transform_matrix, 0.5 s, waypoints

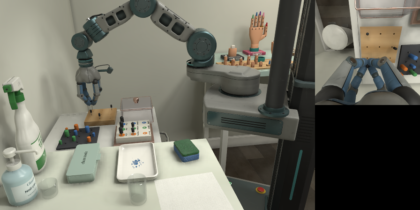R 670 129 74, 0 0 -100, 30 95 0, 8, tips 0 -12 159, 11 0 159, 0 16 158, -15 0 158. Base. Camera -20 951 485, 38 -84 -40, -92 -39 -4
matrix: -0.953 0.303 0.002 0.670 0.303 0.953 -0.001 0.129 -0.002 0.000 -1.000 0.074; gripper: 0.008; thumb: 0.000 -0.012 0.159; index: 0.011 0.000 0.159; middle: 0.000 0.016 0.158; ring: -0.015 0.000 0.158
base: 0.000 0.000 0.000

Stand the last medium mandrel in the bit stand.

matrix: -0.957 0.291 -0.003 0.585 0.291 0.957 -0.003 0.151 0.002 -0.004 -1.000 0.127; gripper: 0.000; thumb: 0.000 0.000 0.152; index: -0.003 0.000 0.149; middle: -0.001 -0.002 0.149; ring: 0.004 0.000 0.149
base: 0.000 0.000 -0.001
